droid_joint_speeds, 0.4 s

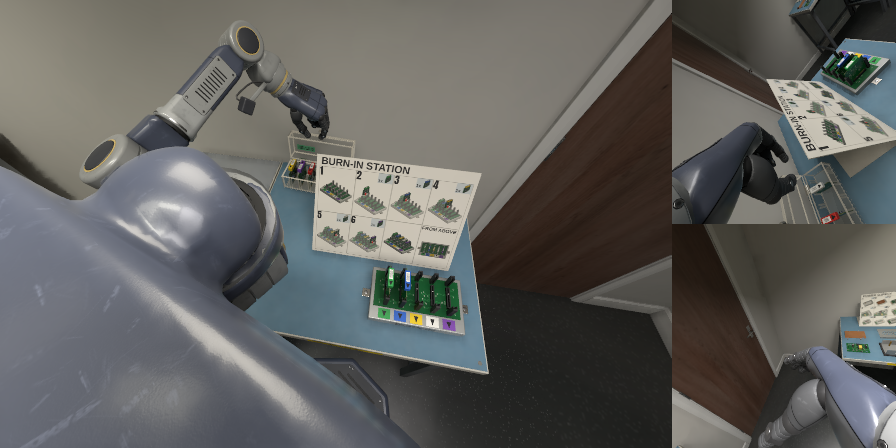R joints 88 87 -27 104 83 -99 79, 407 -411 587, 58 48 -67, 61 -79 -4, 96, tips 15 -12 123, 21 106 124, 4 106 125, -13 107 122, -28 104 102. L joints 91 78 -71 79 107 -81 -75, 434 486 310, 22 12 -97, -55 83 -2, 9, tips 15 -30 124, 15 -64 125, 7 -43 74, -10 -40 66, -21 -39 59. Torso joints 732. Base. Head 45 56. Camera 82 51 721, 39 40 -83, 71 -70 0

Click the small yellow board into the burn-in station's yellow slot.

[0.00, 0.01, 0.00, -0.01, 0.00, 0.00, 0.00, 0.00, 0.000, 0.000, 0.000, 0.000, 0.000, 0.000, 0.000, 0.000, 0.000, 0.000, 0.000, 0.000, 0.000, 0.000, 0.000, -0.07, -0.02, 0.14, -0.71, 0.01, 0.05, -0.91, 0.91, 0.000, 0.000, 0.000, 0.000, 0.000, 0.000, 0.000, 0.000, 0.000, 0.000, 0.000, 0.000, 0.000, 0.000, 0.000, -0.003, 0.000, 0.000, 0.000, 0.00, 0.00]
